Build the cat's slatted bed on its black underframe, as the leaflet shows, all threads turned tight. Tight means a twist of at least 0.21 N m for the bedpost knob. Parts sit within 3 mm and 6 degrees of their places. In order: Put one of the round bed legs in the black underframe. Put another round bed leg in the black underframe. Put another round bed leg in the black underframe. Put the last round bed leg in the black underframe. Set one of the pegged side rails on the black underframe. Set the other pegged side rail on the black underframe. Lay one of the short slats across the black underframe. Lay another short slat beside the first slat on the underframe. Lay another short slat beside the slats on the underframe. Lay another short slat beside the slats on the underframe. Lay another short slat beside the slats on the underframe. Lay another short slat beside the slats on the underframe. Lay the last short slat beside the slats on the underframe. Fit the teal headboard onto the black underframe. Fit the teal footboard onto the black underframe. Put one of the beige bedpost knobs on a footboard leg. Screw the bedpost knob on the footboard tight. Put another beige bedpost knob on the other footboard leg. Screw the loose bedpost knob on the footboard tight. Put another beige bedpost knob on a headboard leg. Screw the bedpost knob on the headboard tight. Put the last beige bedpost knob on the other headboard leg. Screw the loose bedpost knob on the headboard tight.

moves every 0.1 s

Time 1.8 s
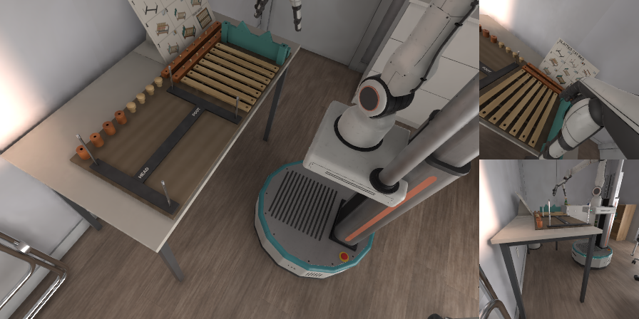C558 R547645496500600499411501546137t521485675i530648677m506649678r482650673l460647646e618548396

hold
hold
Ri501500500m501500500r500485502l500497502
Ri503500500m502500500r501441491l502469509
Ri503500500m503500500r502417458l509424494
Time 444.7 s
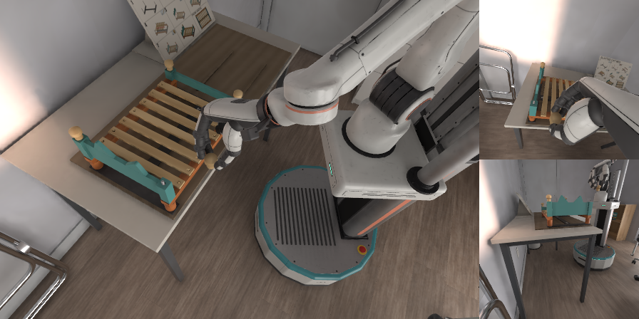C558 R495639339477595478432501574025t521541677i535587679m509587678r486558587l469557578e614533381

B510509498
B521519495
B529526494
B528526495
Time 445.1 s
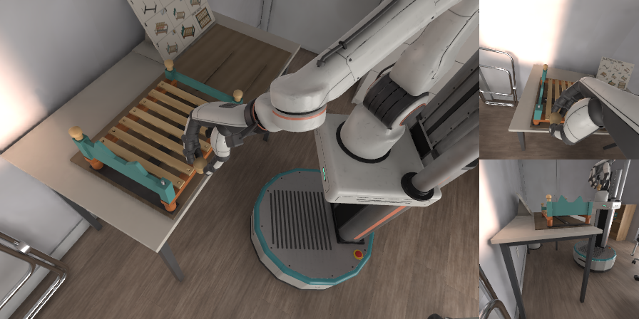C558 R487639333477595478433501574025t521541677i535587679m509587678r486558587l469557578e606533374

B519518496
R502498502
hold
hold
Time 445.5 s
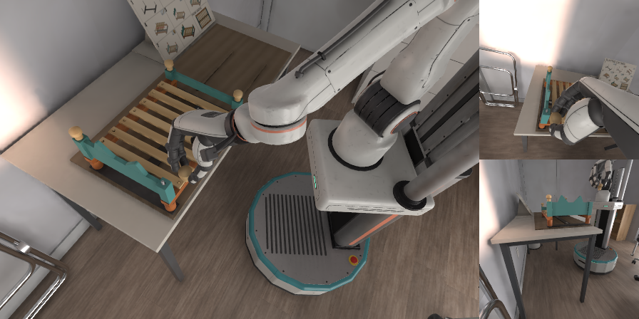C558 R481639330477595479434501575025t521541677i535587679m509587678r486558587l469557578e601533370

hold
hold
hold
hold
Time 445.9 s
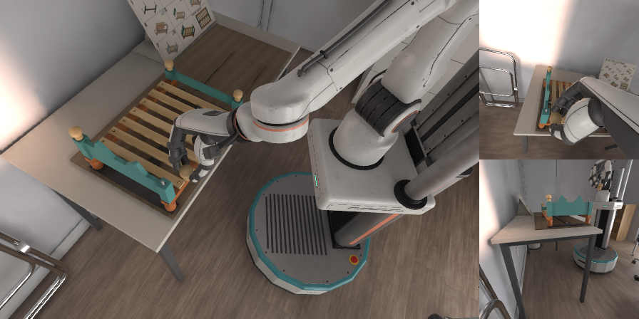C558 R481639330477595479434501575025t521541677i535587679m509587678r486558587l469557578e601533370

R499493501
R497489502
R492494504
R486505505
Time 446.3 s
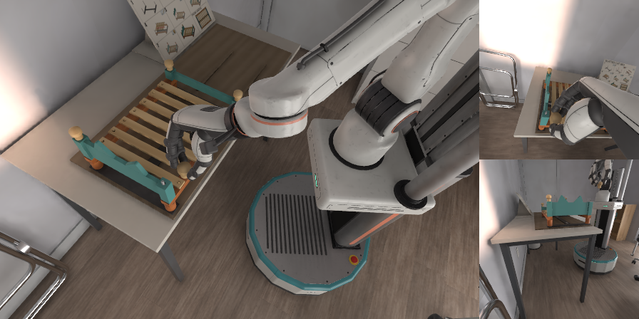C558 R480637330477595479434501575025t521541677i535587679m509587678r486558587l469557578e601533370

R478516507500499500500
R473523509
R471526509
R474524508500499501500
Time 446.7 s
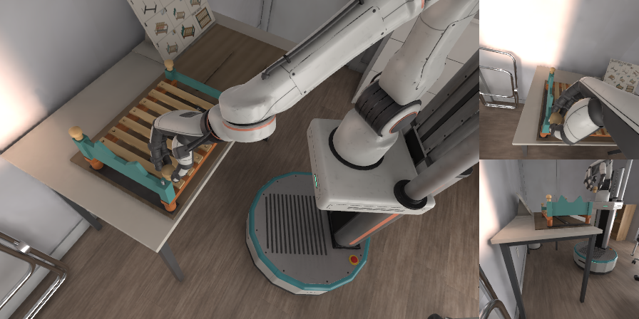C558 R468646333478595478433501574025t521541677i535587679m509587678r486558587l469557578e589534364

R483521506
R492517504
R498509502
R500502501
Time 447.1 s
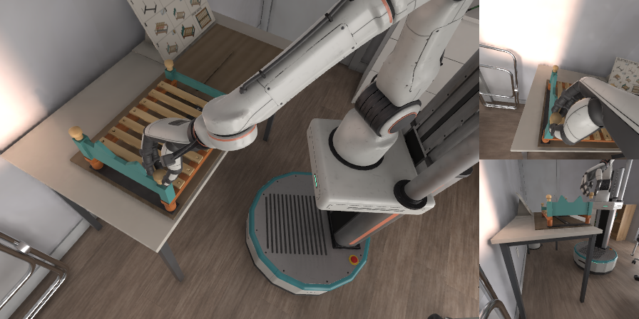C558 R463653334478595478432501573025t521541677i535587679m509588678r486558587l469557578e582536362

hold
hold
hold
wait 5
R501498502
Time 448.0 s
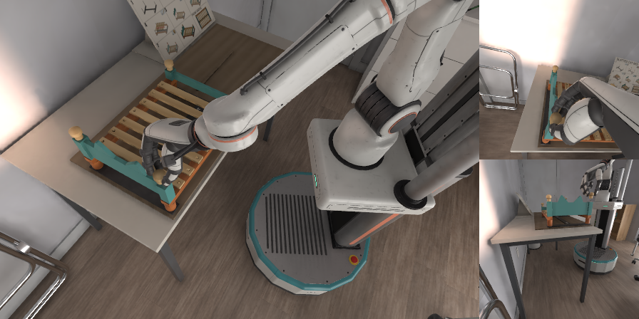C558 R463653334478595478432501573025t521541677i535587679m509588678r486558587l469557578e582536362

hold
R501499501
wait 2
R501500501500500499500
R501500501501500498500
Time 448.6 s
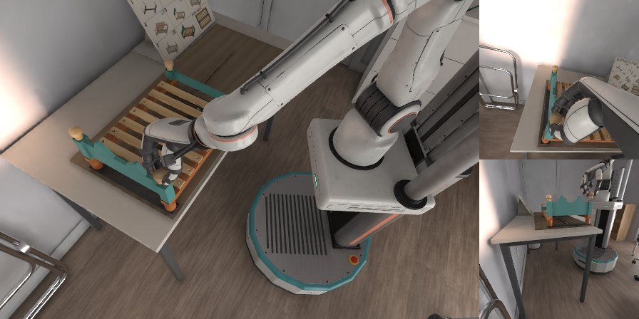C558 R463653334478595478432501573025t521541677i535587679m509588678r486558587l469557578e582536362

R501501501501501498500
R501501500501500498500
R500502501501500498500
R500502501501500499500
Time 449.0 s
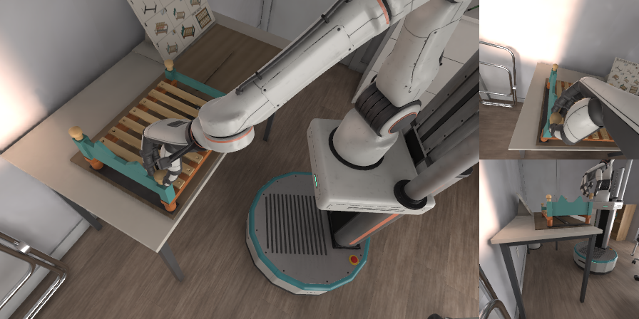C558 R463654334481596480432502574025t521541677i535587679m509588678r486558587l469557578e581537361

R501502501
hold
hold
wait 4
R501501502
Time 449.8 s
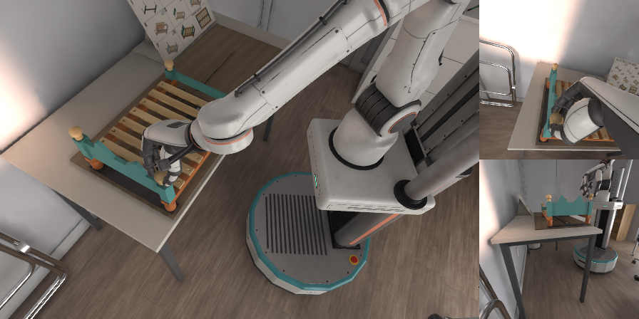C558 R463655334481596481432501574025t521541677i535587679m509588678r486558587l469557578e580537361

R501503502
R501503501
R501502500
R501501501
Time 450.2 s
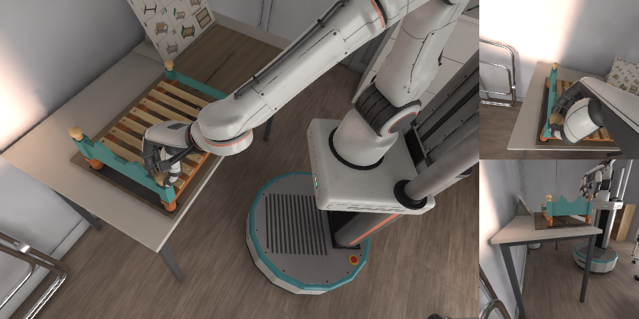C558 R463657335481596481432501574025t521541677i535587679m509588678r486558587l469557578e580537361

R501500501
hold
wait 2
R501501501t502510498i498494499m500498499r500501499
R501503501t502509498i499495499r500501498l500501499
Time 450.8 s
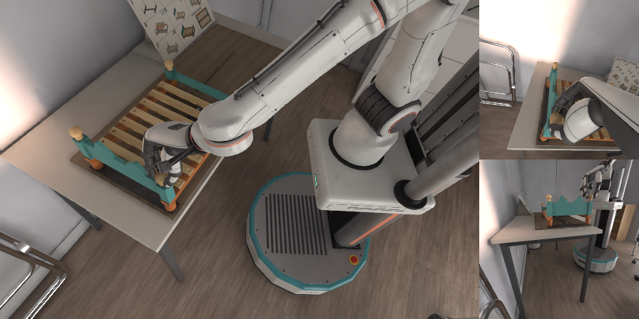C558 R463657335481596481432501574025t521541677i535587679m509587678r486558586l469557578e579537360

Rt501503500i500498500m500499500r500500499l500500499
Rt500499500i500500499m500501500r500499501l500500501
Rt500498500i500501499m500502500l500499501
Rt500498500i500502500m500503500
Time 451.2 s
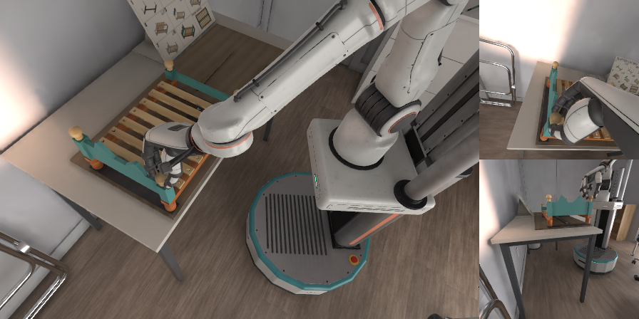C558 R463658335481596481432501574027t521540677i535588679m509588678r486558586l469557578e579537360

Rt500497500i500503500m500503500
Rt500495500i500507500m500506500r500500501l501500501
Rt500497499i499508499r500500503l501500502
Rt500500499i499505499r500498504l501500502
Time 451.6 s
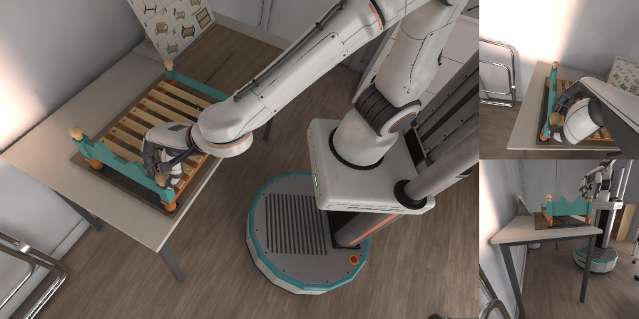C558 R463658335481596481432501574038t521535677i534595679m509594678r486558588l469556579e579537360

Rr500499504l500500502
Rl500500502
Ri500499500r500500503l500500502
Rl500500502
Rl501500502
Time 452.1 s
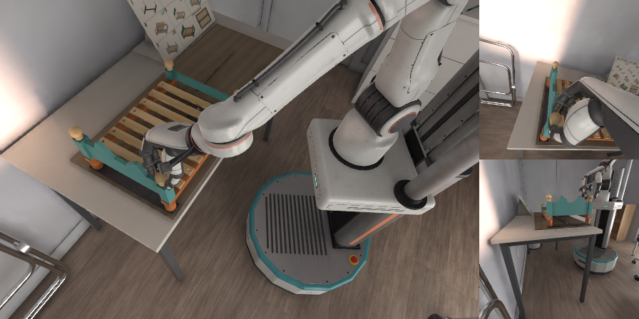C558 R463658335481596481432501574038t521537676i534595678m509595678r486556593l469556583e579537360

Rr499501501
R500499500502496499500l501499501
R500498500503491498500l500499501
R499498500504487498500
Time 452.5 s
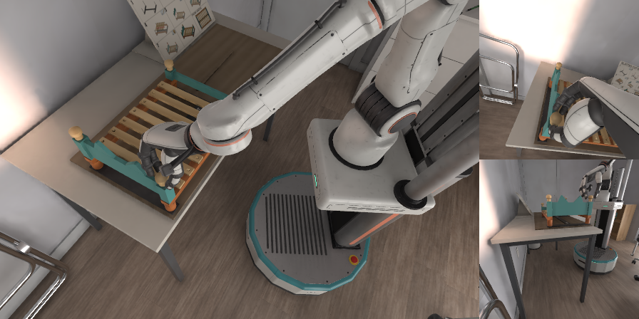C558 R463658334485597482426501567038t521537676i534595678m509595678r486557594l470556584e579537361

R500498500506485498500
R500499499506484497500t501501500
R499499498506483497500
R499498499506483497500
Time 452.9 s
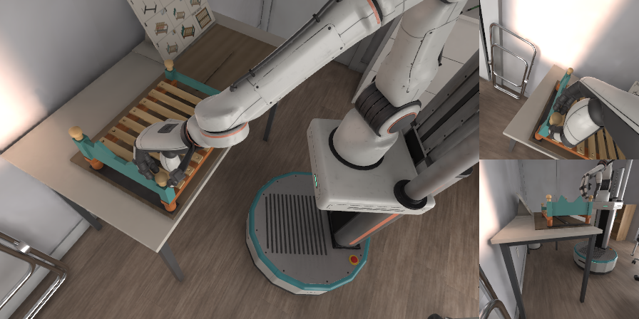C558 R463658334493599489412498547037t521537676i534595678m509595678r486557594l469555584e579537361

R500498499506484497500
R500498499506484497500
R500499499506484497500
R500499499505487497500
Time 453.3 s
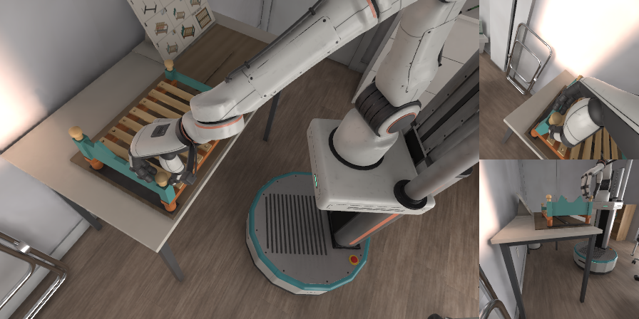C558 R463657333499600498403500524037t522537676i534595678m509595678r486557594l469555584e579537362

R500499499503490498500
R500499500501494499500
hold
hold
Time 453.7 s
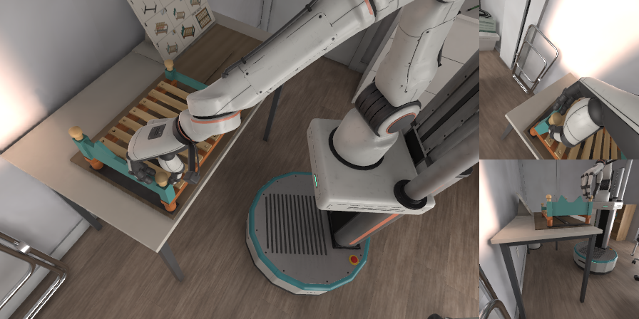C558 R463657333501600500401501517037t522537676i534595678m509595678r486557594l469555584e578537362

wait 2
Rt500504500i500495500m500496500
hold
Rt500504500i500495500m500496500
Rt500503500i500495500m500496500
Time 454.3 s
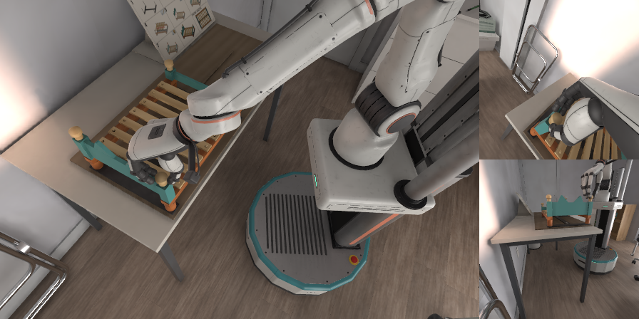C558 R463657333501600500401501517029t522541676i534590678m509591678r486557594l469555584e578537362

R501499501500500501500t500499500i500495500m500496500
Ri500495500m499500500
Rt500502500i500499500m500499500
Rt500508499i499497499m500497499r500500497l501500498
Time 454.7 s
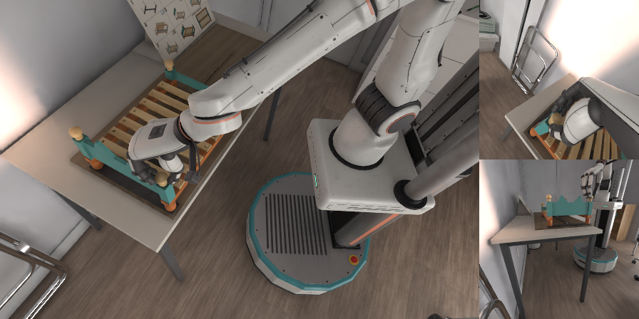C558 R463657333500600500401500517027t522540677i534587679m509590678r486557594l469555584e579537362

Rt500511498i499496498m500495498r500500496l501501496
Rr500500496
Ri499494498m499494498r500500496l501501496
Rt501510498r500500496l501501497
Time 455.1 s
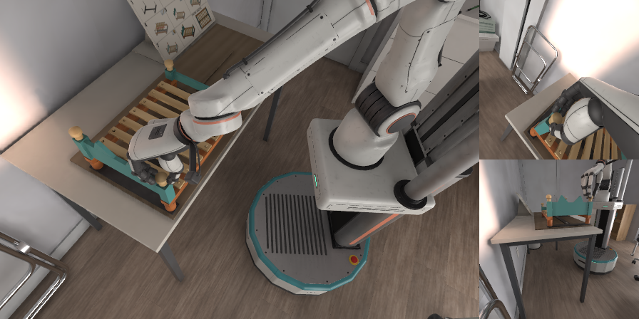C558 R463657333500600500401500517024t522542677i534587678m509589678r486557590l470557580e579537362

R501499501500505500500r500501496l501501497
R501500501500513500500i499495499r500501496l500501497
R501500501500524500500
R500500501500537499500r500501496l500501497
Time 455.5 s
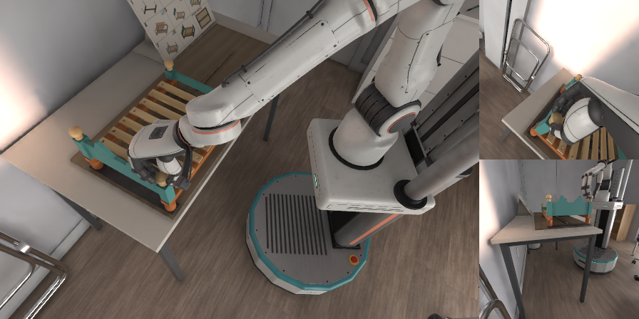C558 R463657333500600499407500536024t522543677i534587678m508588678r486558585l470558576e577538360

R500500501500546499500t501512497i499493498m500494498r500501496l500501497
R501500501500549499500t501514496l500501497
R501500501501549499500m500494498r499502498
R501500501501551499500r499502498
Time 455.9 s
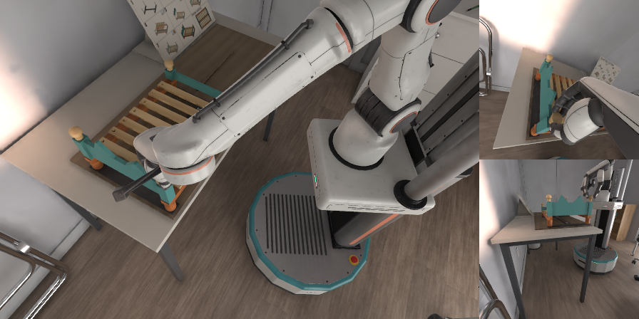C558 R463657334499600499453500588023t522543677i534586678m509588678r486559581l469559573e564545350

R501499501500551499500
R501499501499553498500
R501499501499554498500
R501499501499554498500
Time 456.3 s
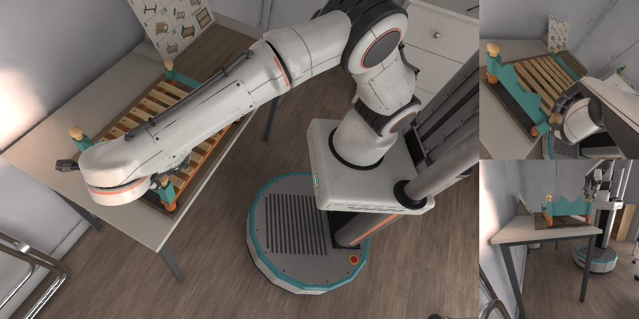C558 R462657334499600500530500595023t522543677i534586678m509588678r485560580l469559572e546559343

R502499501499550499500t500509498i499495499m500495499
R502499500499540499500t500502500i500499500m500499500
R501499500499524499500t500499500i500501500m500501500
R501499500499500499500t500499500i500501500m500502500
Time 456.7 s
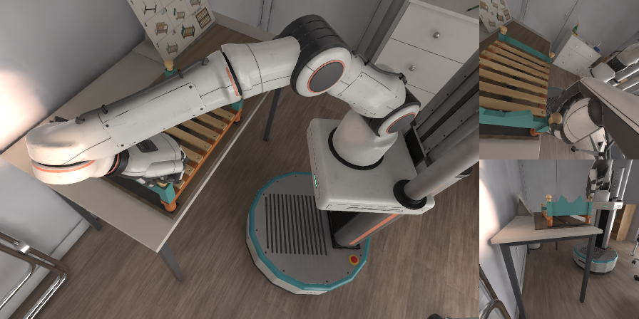C558 R463657334500600501578499563026t522542677i535587679m509589679r485560580l469559572e535571345

R501499501499478500500t500498499i500502499m500502499
R501498501499460501500t500497500i500502500m500502500
R501498500500449501500t500496500i499504500m500503500
R501498500500445501500t500498500i500503500m500503500
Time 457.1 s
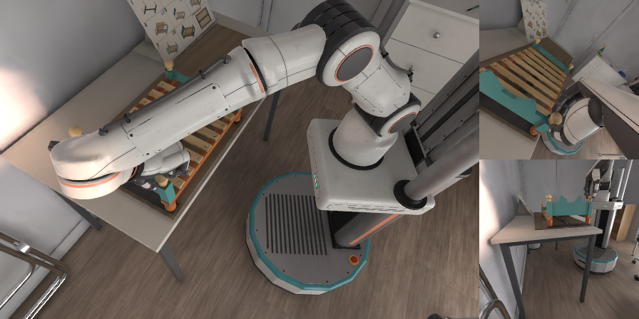C558 R463657334500600499538500593032t521539677i535590678m509592678r485560580l469559572e544561343

R501499500501444501500i500504500r501498503l500499502
R501499501501447501500t500501500i500502500r501498509l500497507
R501499500500448501500r501498508l500498505
R502498500500449501500i499500500l501497505
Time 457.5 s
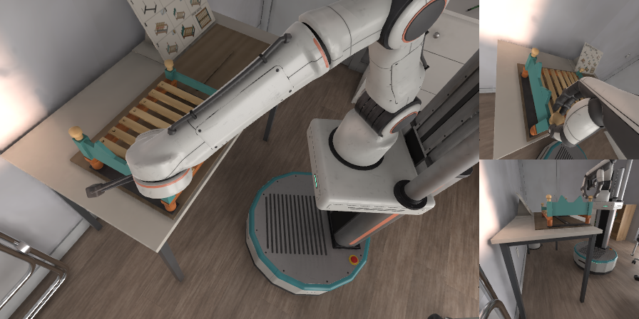C558 R462658334501600500460501591035t521538677i534594678m509594678r487558587l469557578e562546349

R502498501500450502500t500503500i499496500m500497500r499499507l501499507
R502498500500450502500t500505500i500494500m500495500l501499506
R503499500500452501500t500505500i500494500m500495500
R503498501499461502500t499500500i500494500m500495500
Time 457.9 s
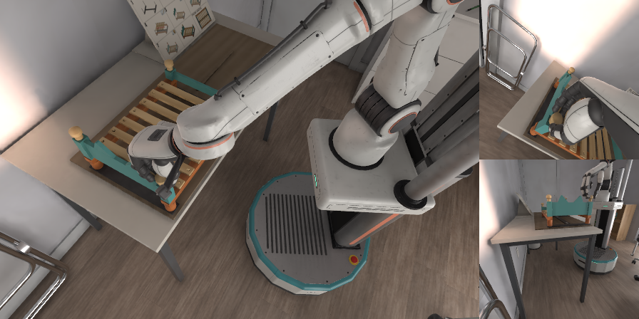C558 R463658333502600501409501541027t522542677i534589678m509590678r486557594l469555584e575538359

R501498501499475502500i500494500m501500500
R501498500499494501500t500505499i499497499m500499499r500500499
R501499500499512501500t501512497i499496498m500497498r500501496l501501497
R501499501499529500500t502517496i498494497m499494497r500500496l501501496
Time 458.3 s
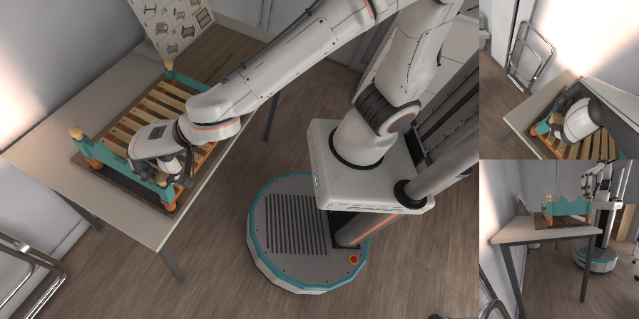C558 R463658333500600500404500529025t521542677i534587678m509590678r486557593l470555584e577538361

R501499501500542500500t502514497m500493498r500500496
R500499501500548500500i499493498r500500496l501501496
R500498501501549499500r500500496
R500499501501549499500r500501496l501501497
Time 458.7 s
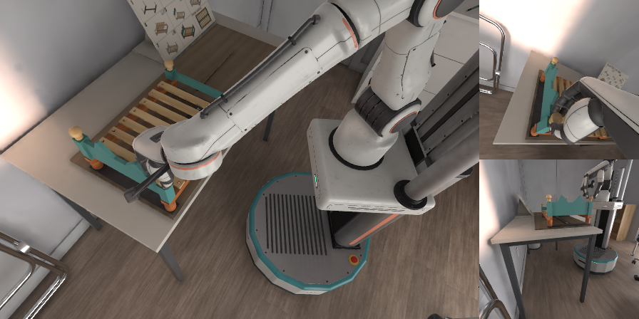C558 R463657334499600499443500582024t521543677i534586678m509589678r486557587l470557578e567543352

R501499501500551499500t502514496r500501496l500501497
R501498501500551499500
R501499501499552498500r500501496l500501497
R501499501499554498500
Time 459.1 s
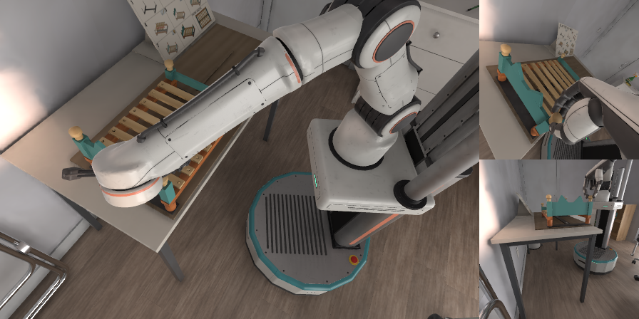C558 R462657334499600500517500598024t522543677i534587678m509589678r486558583l470558575e549556344

R501498501499554499500l500501498
R502499501499547499500t501506499i499497499m500497499l500500499
R502499501498536499500t500499500i500500499m500500499r500500502l500499501
R501498500498514499500i500501500m500501500
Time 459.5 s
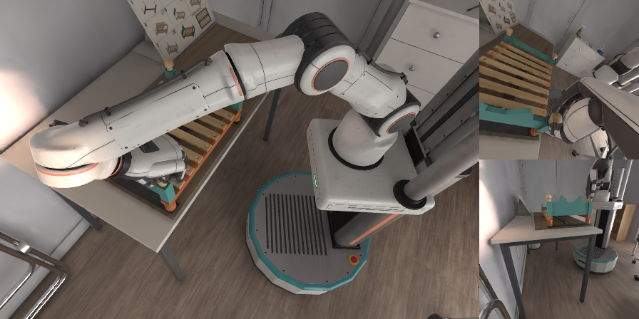C558 R463657334499600501576500565025t522542677i534587678m509589678r486558582l469558573e535570345

R501499500499490499500t500499500i500502500m500502500
R501499500500469500500t500498500i500502500m500502500
R501499501500455501500t500497500i500503500m500503500
R501498501500447501500t500496500i499506500m500503500r500499503l501500502
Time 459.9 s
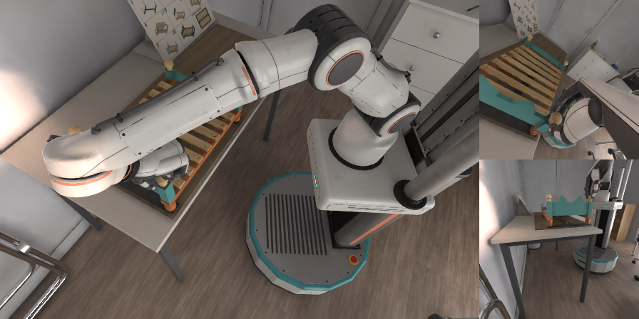C558 R463657334500600500547500588030t522540677i534590678m509592678r486558583l469558575e542563343

R501498501500446500500t500499500i499504500r500497505l500499502
R501499500501446501500r500497505l501498507
R501499500501447501500r500500503
R502499500500448501500r500500503l501499505
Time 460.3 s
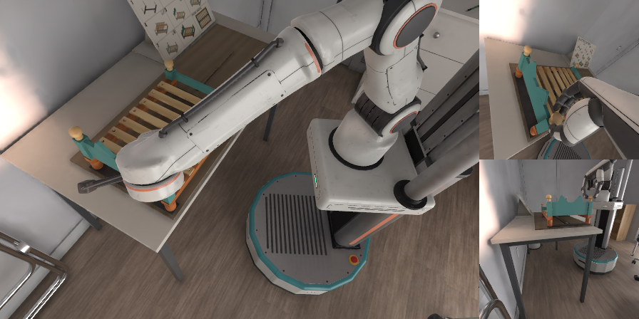C558 R462657334501600500470500596035t522539677i534594678m509594678r486555589l470556581e559548348

R502499500500449501500r500500503
R502499500500450502500t499506500i500495500m500494500r499501504l500500503
R502498500499451502500
R503498501499456501500t500506500i500494500m500494500
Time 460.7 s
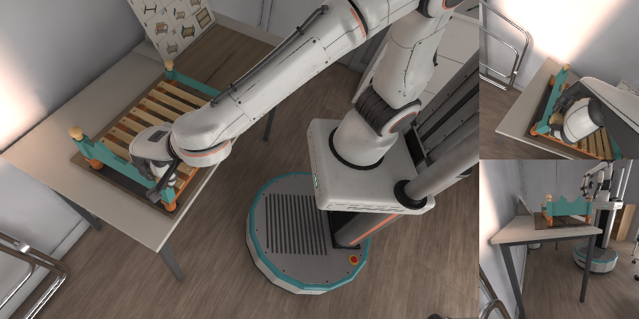C558 R463658333501600500413501550028t521542677i534591678m509590678r486557593l470556585e574539358

R502498501500466502500t500500499i500494500m500499500
R501498501499482502500i500494500
R501498501499501501500t500507498i500499499m500496498l501500499
R501499501499519500500t500513497i499498498m499494497r500501497l501500496
